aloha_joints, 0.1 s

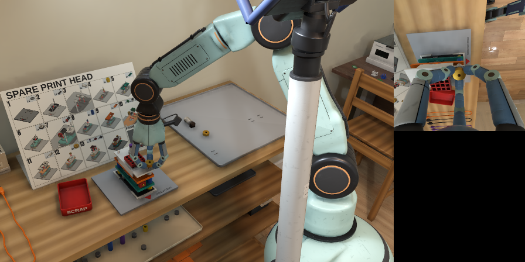R joints -36 17 107 -7 49 -105, 362 266 118, 0 0 -100, -82 57 0, 19, tips 0 -18 146, 15 9 146, -15 9 146. Torso joints 251. Base. Camera -354 725 826, 61 -54 -57, -63 -77 6
[-0.626, 0.299, 1.867, -0.127, 0.850, -1.829, 0.14, 0.000, -0.018, 0.146, 0.015, 0.009, 0.146, -0.015, 0.009, 0.146, 0.251, 0.000, 0.000, 0.000]

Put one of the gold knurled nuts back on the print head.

[-0.627, 0.294, 1.864, -0.127, 0.860, -1.829, 0.03, 0.000, -0.006, 0.140, -0.001, 0.000, 0.137, 0.000, 0.000, 0.137, 0.251, 0.000, 0.000, 0.000]
